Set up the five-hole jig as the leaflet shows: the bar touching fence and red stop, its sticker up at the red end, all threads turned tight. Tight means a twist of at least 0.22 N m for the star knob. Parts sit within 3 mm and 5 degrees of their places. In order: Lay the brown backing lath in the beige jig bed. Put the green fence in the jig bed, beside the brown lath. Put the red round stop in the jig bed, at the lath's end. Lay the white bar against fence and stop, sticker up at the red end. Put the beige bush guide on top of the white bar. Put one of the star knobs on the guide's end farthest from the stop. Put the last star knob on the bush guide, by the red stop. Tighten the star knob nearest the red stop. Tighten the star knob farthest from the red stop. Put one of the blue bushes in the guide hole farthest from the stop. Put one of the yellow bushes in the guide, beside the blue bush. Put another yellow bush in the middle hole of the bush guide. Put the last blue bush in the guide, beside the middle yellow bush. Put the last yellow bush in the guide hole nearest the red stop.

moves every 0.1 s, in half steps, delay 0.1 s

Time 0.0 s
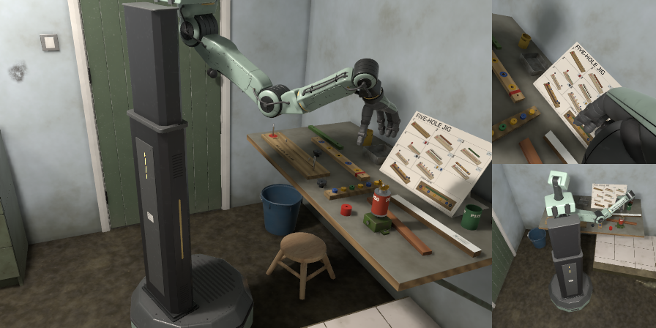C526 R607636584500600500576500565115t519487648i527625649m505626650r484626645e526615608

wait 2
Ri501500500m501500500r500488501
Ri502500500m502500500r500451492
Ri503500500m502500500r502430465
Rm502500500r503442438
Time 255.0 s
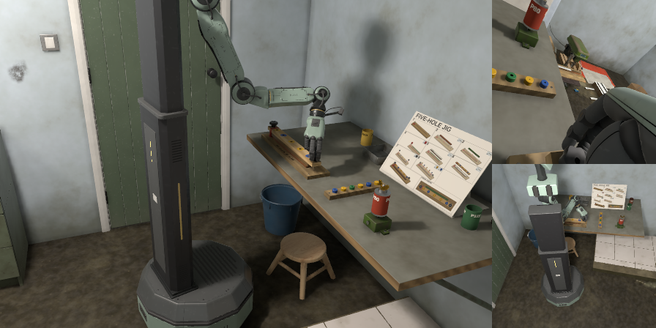C526 R578694671500600497471497404027t518530648i531573650m507578651r486552567e497631696

Rt502508499i499496499m500494498
Rt500499500i499500500m499500500
Ri499501500m499500500
Rt500499500m499500500
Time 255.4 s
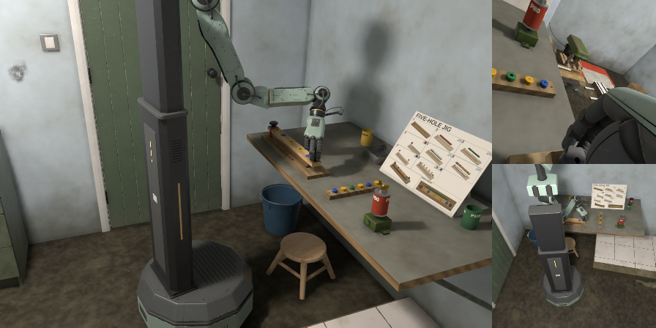C526 R578694672500600497470497405031t518529648i531576650m507581651r486552567e497631696

Rt500499500i500500499
Rt500497500i499502499m500501499
Rt501494500i499508500m501506499r500498503
Rt501492500i499514499m501510498r500497507
Rt501491500i499518499m501511499r500497508
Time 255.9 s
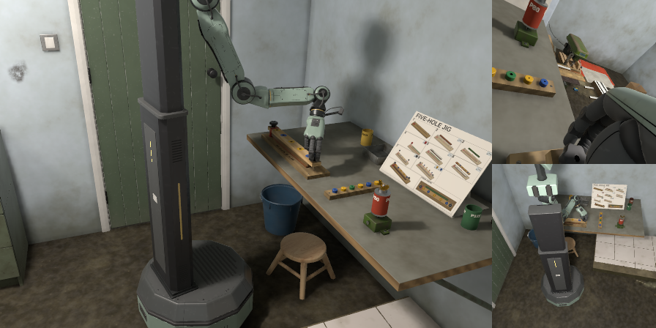C526 R577694672499600497470497405041t518524648i530583650m507586650r486551569e497631696

Ri500512500m501507500r500498507
Rt501497500i501503500m501502500r500500505
Rt501500501i501498501r500500504
hold
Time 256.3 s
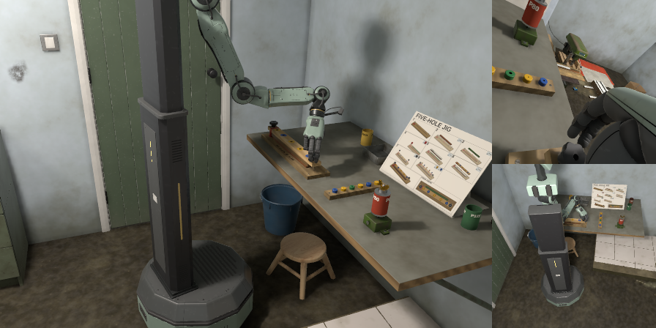C526 R577694672499600498469497405058t519517648i531595649m508594650r486548578e497631696

hold
R500500500500462500500t500501500i500499500
R500500500500424500500
R496500501500414500500
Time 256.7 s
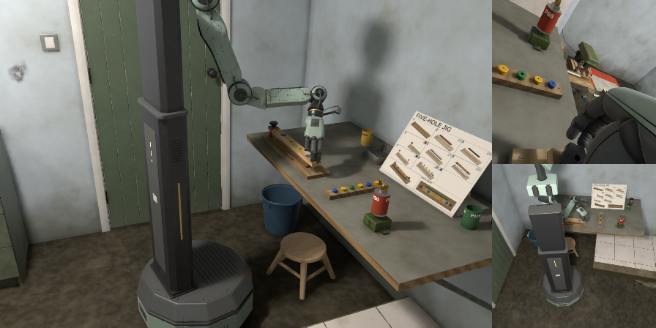C526 R577695672499600498497498400056t520518649i531594650m508594650r486548579e489634696

R496498501500416497500
R499500498500422497500
R500502500499426498500
R501500502499430498500
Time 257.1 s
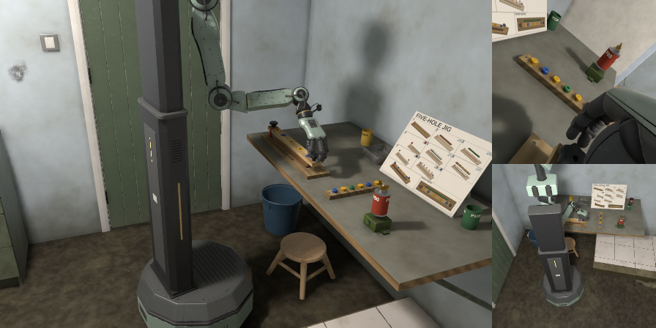C526 R577694672501600498554498416056t520519649i531594650m508594650r486548579e471638693

R500500500502438499500
R497498500502444499500
R497500500500446497500
R500500500500448497500
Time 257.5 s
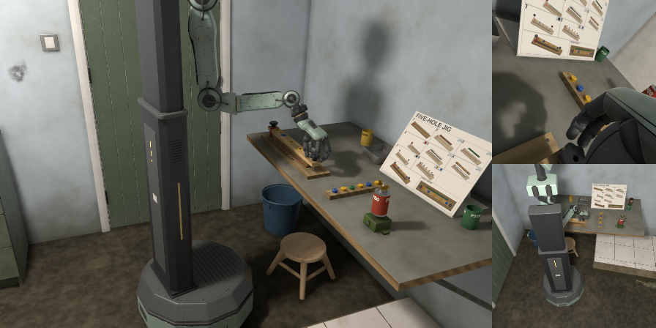C526 R577694672501600499582498443056t520519649i531594650m508594650r486548579e464639692

R500500500502450499500
R502498499502452499500
R502500499499452498500
R500500500500452500500
